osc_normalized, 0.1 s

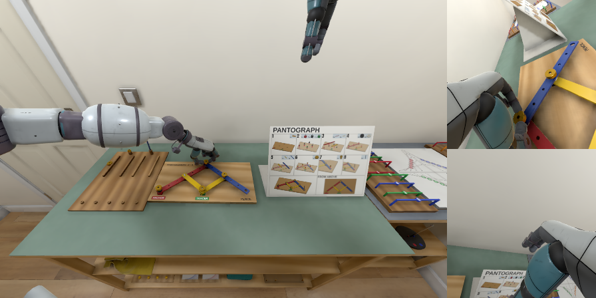R 689 -14 528, 0 0 -100, 99 -11 0, 119, tips 21 -14 152, 30 130 154, 6 130 155. L 683 299 43, 4 -1 -100, -64 77 -3, 8, tips 25 -37 133, 27 -77 135, 9 -56 78. Base. Camera 209 30 571, 72 27 -63, 35 -94 0

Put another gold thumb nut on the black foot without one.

[0.000, 0.000, 0.000, 0.000, 0.000, 0.000, -1.00, 0.000, 0.000, 0.000, 0.000, 0.000, 0.000, 0.000, 0.000, 0.000, 0.002, -0.002, -0.004, 0.000, -0.001, -0.111, 1.00, 0.000, 0.000, 0.000, 0.000, 0.000, 0.000, 0.000, 0.000, 0.000, 0.000, 0.000, 0.000]
